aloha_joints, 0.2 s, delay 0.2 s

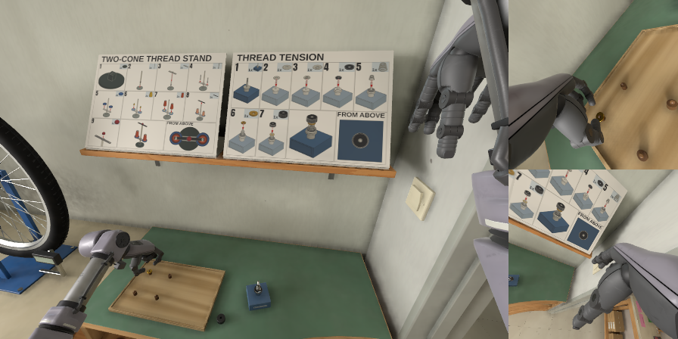R joints 119 -20 32 -3 -114 18, 592 -59 611, 0 0 -100, 100 0 0, 96, tips 15 -12 123, 26 105 124, 5 106 125, -16 106 122, -40 102 103. L joints 36 46 62 56 -73 -30, 568 622 33, 0 0 -100, -99 16 0, 15, tips 16 -26 108, 23 -67 109, 5 -44 74, -11 -40 66, -27 -38 60. Torso joints 561. Base. Head 25 25. Camera 243 40 688, 82 39 -42, 43 -90 0
[0.634, 0.809, 1.078, 0.974, -1.269, -0.530, 0.15, 0.016, -0.026, 0.108, 0.023, -0.067, 0.109, 0.005, -0.044, 0.074, -0.011, -0.040, 0.066, -0.027, -0.038, 0.060, 2.076, -0.342, 0.557, -0.052, -1.994, 0.318, 1.00, 0.015, -0.012, 0.123, 0.026, 0.105, 0.124, 0.005, 0.106, 0.125, -0.016, 0.106, 0.122, -0.040, 0.102, 0.103, 0.561, 0.000, 0.000, 0.000, 0.444, 0.439]

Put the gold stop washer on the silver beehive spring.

[0.620, 0.798, 1.056, 0.974, -1.240, -0.549, 0.15, 0.016, -0.026, 0.108, 0.023, -0.068, 0.110, 0.005, -0.044, 0.075, -0.011, -0.040, 0.067, -0.027, -0.038, 0.060, 2.076, -0.342, 0.557, -0.052, -1.994, 0.318, 1.00, 0.015, -0.012, 0.123, 0.026, 0.105, 0.124, 0.005, 0.106, 0.125, -0.016, 0.106, 0.122, -0.040, 0.102, 0.103, 0.561, 0.000, 0.000, 0.000, 0.444, 0.439]
